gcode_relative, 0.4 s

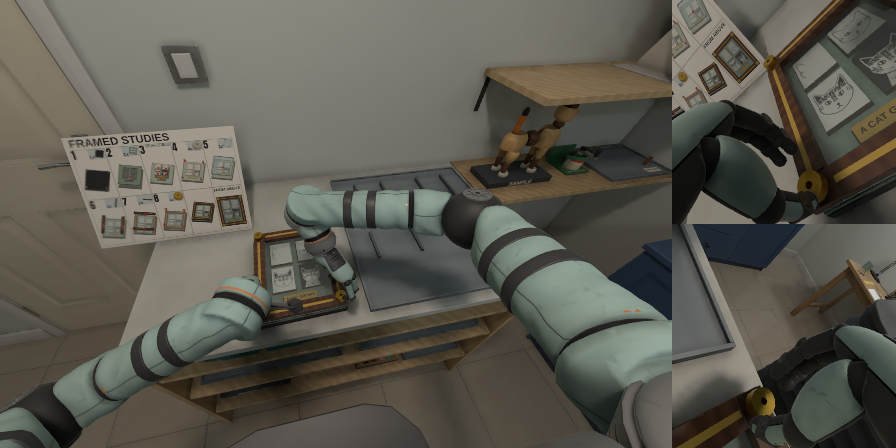R 394 -93 79, 0 0 -100, -88 -47 0, 33, tips 12 16 104, 20 62 105, 5 62 106. L 388 86 79, 0 0 -100, -98 -22 0, 34, tips 13 -16 104, 20 -63 105, 5 -63 106. Base. Head -12 42. Camera 107 -16 592, 68 -15 -72, -20 -98 1

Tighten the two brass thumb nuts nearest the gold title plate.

T1 G91 G1 X-4.0 Y0.5 Z-15.2 A-0.1 B-0.3 C-0.5 S33.1
T2 G91 G1 X-4.1 Y1.3 Z-16.6 A0.5 B-0.1 C0.0 S34.5
